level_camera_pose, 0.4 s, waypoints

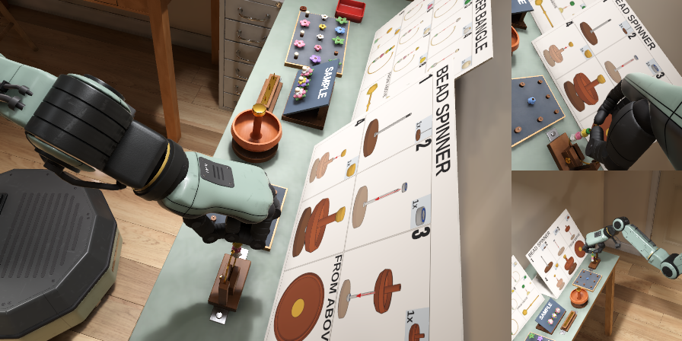R 16 482 250, 14 98 -15, 98 -11 17, 0, tips 22 43 128, 25 67 130, 8 54 76, -14 52 68. Camera 598, 6 80 60, 100 -8 0
R504620312514598485598489517000t500500500i500500500m500500500r500500500

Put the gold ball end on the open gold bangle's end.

R504621313514598485598488517000t501504498i501496498
